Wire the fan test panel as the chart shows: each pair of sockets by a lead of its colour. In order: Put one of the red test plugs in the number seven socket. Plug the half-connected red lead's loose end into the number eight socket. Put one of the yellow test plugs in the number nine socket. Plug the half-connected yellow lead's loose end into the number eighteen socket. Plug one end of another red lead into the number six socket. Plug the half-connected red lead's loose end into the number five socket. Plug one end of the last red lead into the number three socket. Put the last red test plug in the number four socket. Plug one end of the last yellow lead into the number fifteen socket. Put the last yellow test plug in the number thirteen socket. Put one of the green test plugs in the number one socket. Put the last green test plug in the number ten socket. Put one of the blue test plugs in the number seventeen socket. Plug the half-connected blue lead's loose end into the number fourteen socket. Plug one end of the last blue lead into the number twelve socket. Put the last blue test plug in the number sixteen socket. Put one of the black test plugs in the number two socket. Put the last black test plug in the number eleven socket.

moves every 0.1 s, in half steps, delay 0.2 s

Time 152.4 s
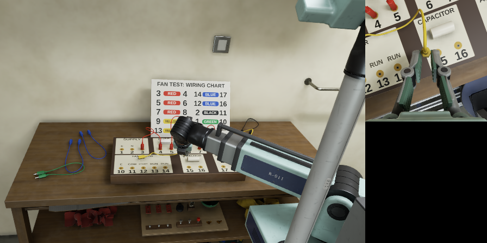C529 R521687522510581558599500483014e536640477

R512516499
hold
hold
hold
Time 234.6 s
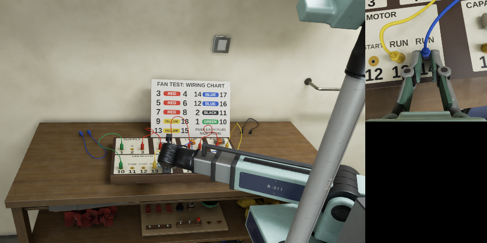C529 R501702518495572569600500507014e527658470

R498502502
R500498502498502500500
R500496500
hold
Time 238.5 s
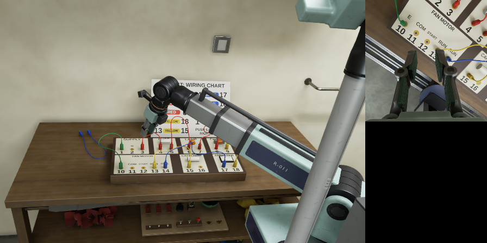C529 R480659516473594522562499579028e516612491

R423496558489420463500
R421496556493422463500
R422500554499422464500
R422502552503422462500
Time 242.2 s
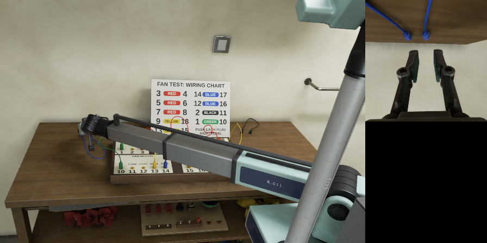C529 R400704577460558571413500451023e445667524

R470546552
R479538538
R486526527
R493514513
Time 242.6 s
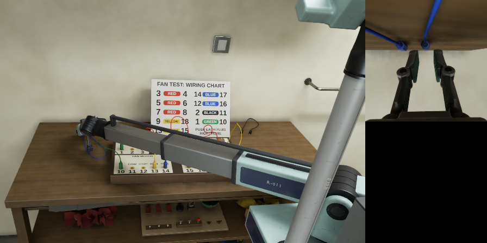C529 R394712586459559570414500449023e440674534

hold
hold
R500500500500500500477
hold
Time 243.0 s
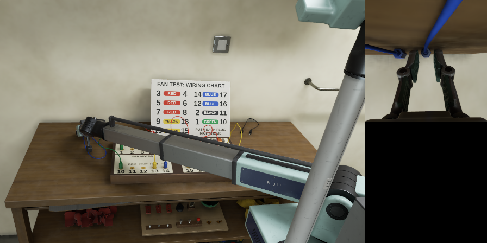C529 R393714589459559570414500449023e438677537

hold
hold
hold
hold
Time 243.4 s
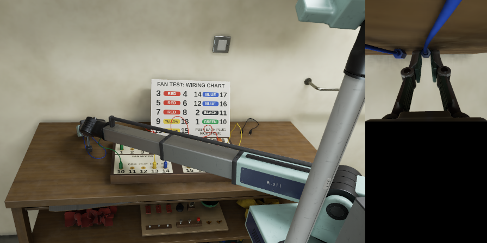C529 R393714589459559570414500449014e438677537

R500484498
R502464494498500500500
R511428485494502498500
R522398476491504493500
R535376467483512489500
R543364459475520486500
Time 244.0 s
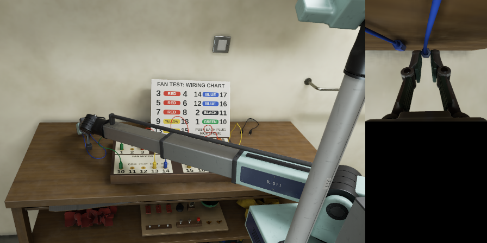C529 R393709588459559569414500449014e438672537

R550366454467532483500
R554372450463542483500
R556380450459552485500
R558386452457558487500
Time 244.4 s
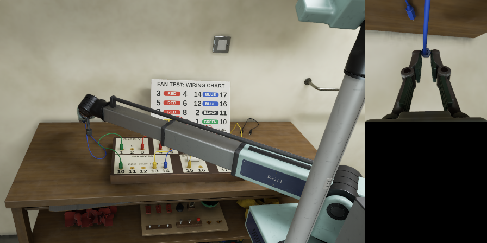C529 R400688582470570565409500458014e439648533

R557392458457564489500
R557396462458568493500
R557400470458572497500
R556400476460574501500
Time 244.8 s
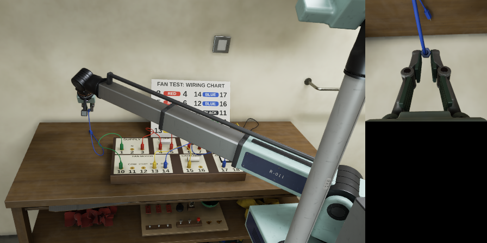C529 R409669574493585552401500487014e435623533

R555402484462576503500
R557402490463576507500
R556398498465576509500
R556398504469576514500
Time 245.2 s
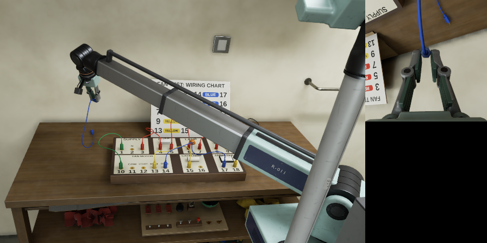C529 R417655570509594533402502522014e434603540

R553394510473578516500
R549394512475578516500
R543392511479578516500
R535390509483578517500
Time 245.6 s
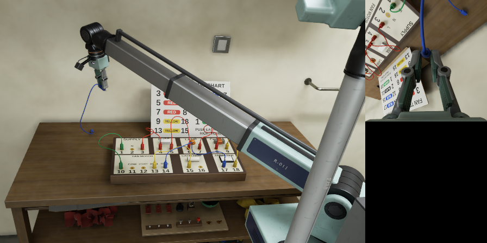C529 R426638569512599510420504560014e441586552

R522392498487580517500
R511392483489580515500
R499400458493580515500
R491408431495580514500
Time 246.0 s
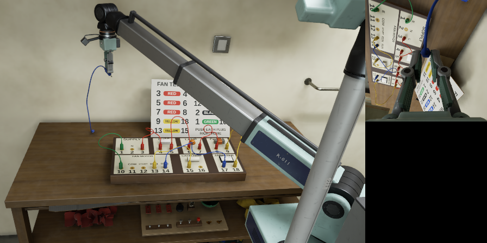C529 R433620571503600494453507588014e452569561

R486420395497580512500
R484434366497582510500
R481448338497582508500
R478462318497584508500
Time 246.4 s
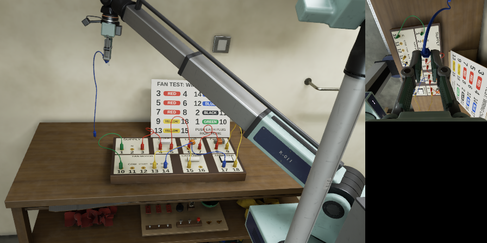C529 R433602561490599492502508600014e457556553

R471472305498584506500
R467480303498584506500
R457484312498584504500
R450484325498582504500
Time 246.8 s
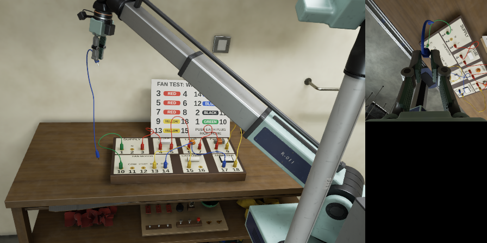C529 R430595533483599497546510588014e459550524

R444484345496582504500
R438486365496578502500
R439492387492574501500
R441506405490566499500
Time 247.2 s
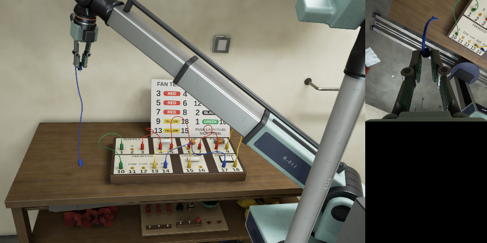C529 R422592504482598505581512558014e453548494

R452542426488556499500
R466580447486544499500
R486620473484528499500
R504644498484516499500
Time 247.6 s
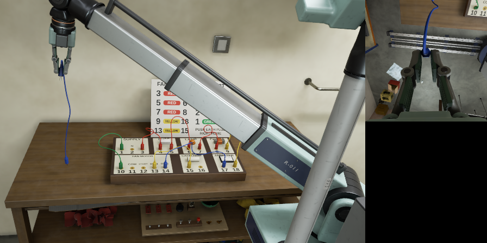C529 R412593487484598507597514522014e443548477

R525658518490506499500
R542660531500504498500
R563652537512502497500
R579642542524502496500
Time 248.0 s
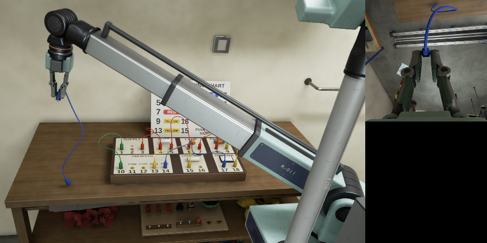C529 R411611484486599502599514508014e442567478

R595630546533502495500
R608616551537502493500
R618600553539502493500
R626590558541504493500
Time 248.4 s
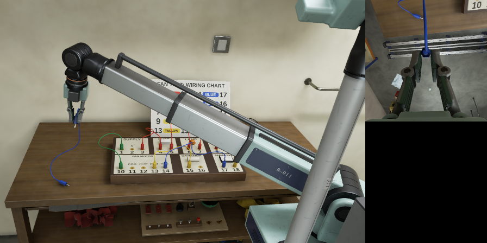C529 R423639491488599511599512508014e453590478

R628582558541504493500
R630580558543504493500
R630582556541504495500
R628586554539504495500
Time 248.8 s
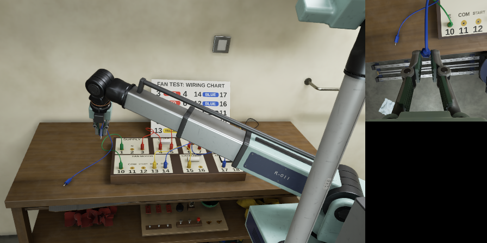C529 R443655500492594533599506508014e471607475

R622596552532504497500
R613606547526504496500
R591616537
R570618526508502499500
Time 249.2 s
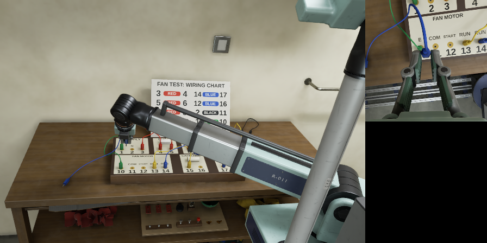C529 R464669510495585553600502507014e490624472

R543600513
R526574506
R512542503
hold
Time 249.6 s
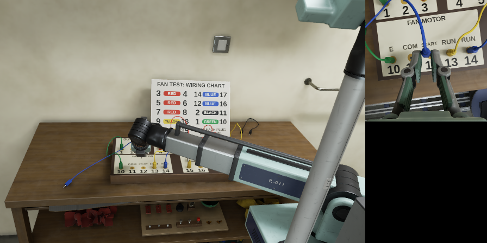C529 R477688515496581559600500506014e502642473

hold
hold
hold
hold
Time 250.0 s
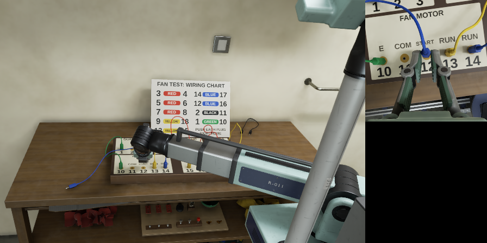C529 R478693515497581559600500506014e504647473

R498508498
R498518498
R498524498
R498524498
R500522498
R500520500
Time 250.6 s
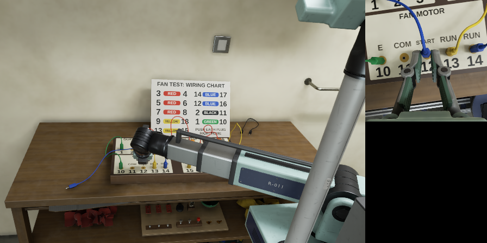C529 R478695515497581559600500506014e504648473

R500516500
R500512502
hold
hold
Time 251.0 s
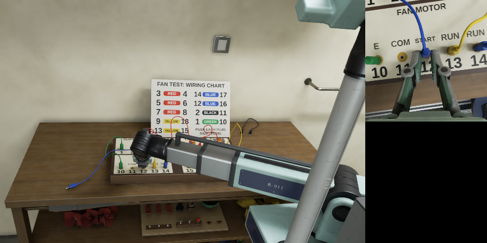C529 R478699515497581559600500505014e504651473

hold
R500514502498500500500
R500524502496500500500
R500530504
R500530504494500500500
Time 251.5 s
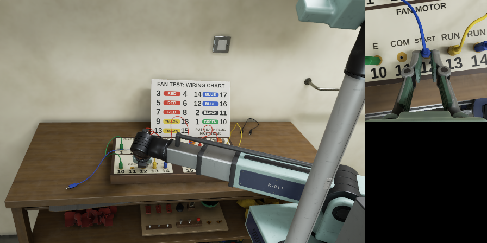C529 R478699515496581559600500506014e504652473

R500528504
hold
hold
hold
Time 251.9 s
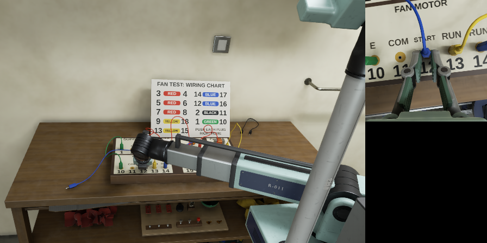C529 R478701515496581558600501506014e504654474

R498512504
R498506502498500498500
R498502502
R498498502
R498498502500500500500
hold
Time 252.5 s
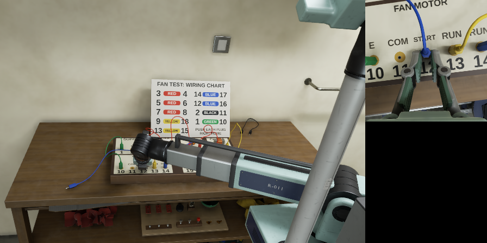C529 R478702515497581558600500506014e503654474

hold
hold
R500500500500500500500
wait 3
R500500500500500500514
hold
R498498500
hold
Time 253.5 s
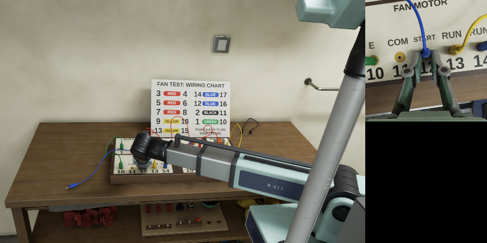C529 R478702515497582558600500505014e503653474

hold
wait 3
R501488492
R501472482
R503444460
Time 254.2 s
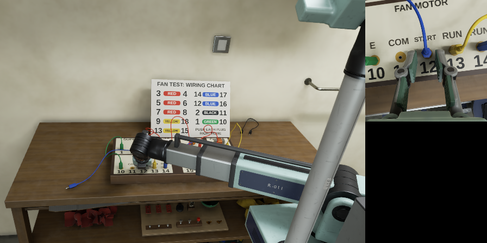C529 R478701515497582558600500505028e503653474

R503416442
R496392429498502500500
R486376429492506499500
R466372443478514500500
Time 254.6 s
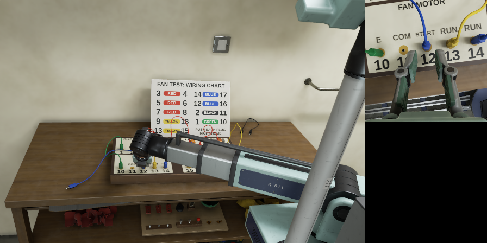C529 R478694510497582558600500505028e504647469

R447376462464524501500
R429390484452532502500
R417404504444538504500
R406422517441540507500
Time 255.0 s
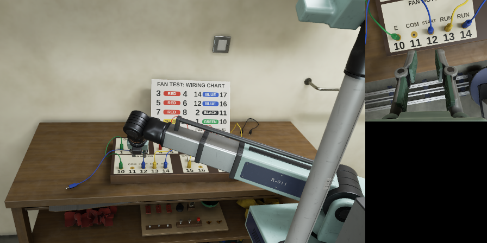C529 R474674500500587550600501499028e498627465

R400440522439540511500
R394470524438540517500
R394502524438542519500
R402536524440542523500
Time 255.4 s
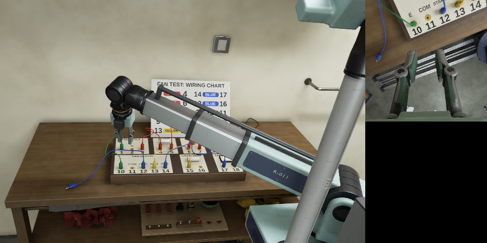C529 R462661500504597523598500480028e481609482

R412562523442542525500
R424580520445542532500
R430592517447542534500
R435602515451540536500
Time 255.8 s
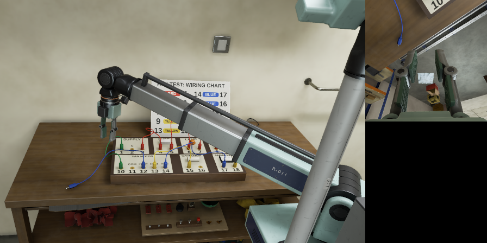C529 R443663505493599485589500455028e470611503

R435610511455538537500
R436614503465530531500
R438610495476522524500
R451590488487514515500
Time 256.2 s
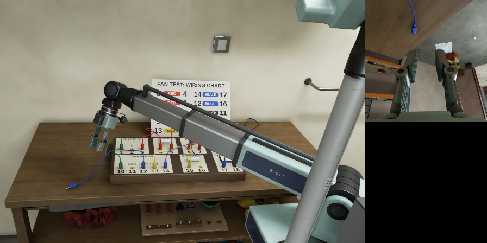C529 R432678507469587462577500436028e471631516

R465564483
R481536486
hold
hold
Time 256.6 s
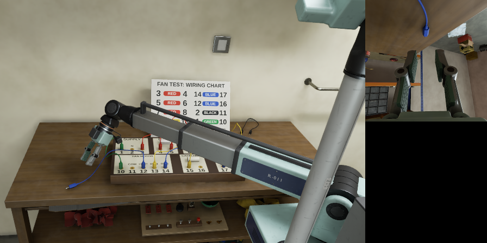C529 R423694506456579457570500429028e470648518

hold
hold
R498506498500500500495
R494516494498500502500
R489530487491504509500
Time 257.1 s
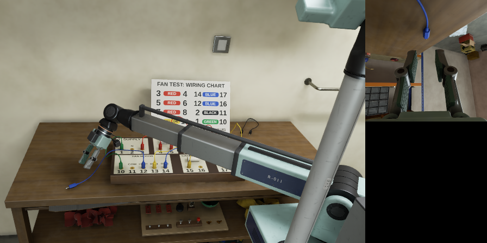C529 R422696505456579457570500428028e469650517

R483544481482508519500
R478556474474512528500
R474564470471514532500
R470564468478512526500
